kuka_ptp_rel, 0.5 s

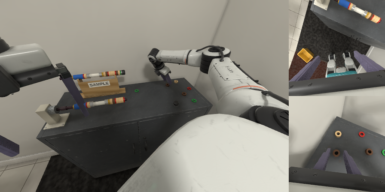R joints 96 62 -108 66 -114 91 110, 476 -646 47, -13 -53 -84, -97 24 0, 49. L joints 120 14 -87 93 -60 98 -98, 373 4 249, 0 0 -100, 0 -100 0, 128. Torso joints 381. Head -44 40. Camera 131 -59 455, 54 -53 -65, -70 -72 0

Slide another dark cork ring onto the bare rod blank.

R: PTP_REL {A1 -0.53, A2 -0.14, A3 -0.32, A4 -1.09, A5 -0.65, A6 -0.68, A7 -0.50}
L: PTP_REL {A1 -0.01, A2 -0.04, A3 -0.01, A4 -0.07, A5 -0.01, A6 0.01, A7 -0.03}
